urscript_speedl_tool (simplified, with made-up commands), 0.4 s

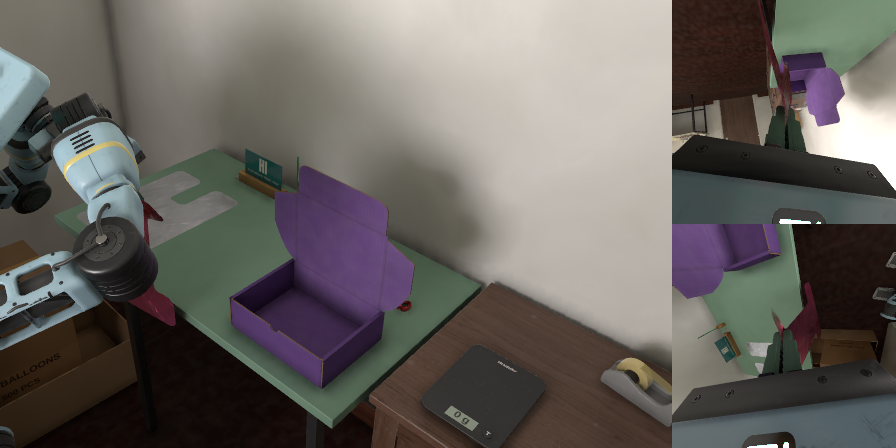R -357 683 1067, 26 92 28, -61 38 -70, 2. L -469 684 1171, 72 62 -30, 61 -38 69, 2. Base. Camera 1000, 3 56 83, 100 -5 0

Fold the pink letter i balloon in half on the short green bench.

right: speedl(in_tool([0.001, -0.141, 0.067, 0.28, 0.00, -0.01]), a=5)
right: rq_move(249)
left: speedl(in_tool([0.052, 0.143, 0.044, -0.20, 0.00, 0.22]), a=5)
left: rq_move(245)
set_base([0.000, 0.000, 0.000])
